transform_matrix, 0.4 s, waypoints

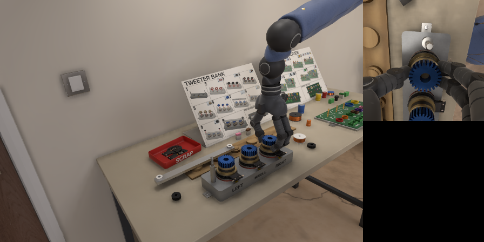R 673 -96 946, -1 0 -100, -98 18 1, 43, tips 0 -33 175, 15 33 177, -15 32 177. Base. Camera 296 594 1382, 71 -58 -40, -66 -74 -11
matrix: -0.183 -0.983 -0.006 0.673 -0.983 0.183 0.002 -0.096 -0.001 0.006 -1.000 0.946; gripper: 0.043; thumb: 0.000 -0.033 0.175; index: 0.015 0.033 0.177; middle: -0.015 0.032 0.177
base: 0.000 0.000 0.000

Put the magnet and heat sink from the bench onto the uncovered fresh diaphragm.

matrix: -0.185 -0.983 -0.010 0.673 -0.983 0.184 0.009 -0.096 -0.007 0.011 -1.000 0.944; gripper: 0.048; thumb: 0.000 -0.036 0.176; index: 0.015 0.036 0.178; middle: -0.015 0.035 0.177
base: 0.000 0.000 -0.001
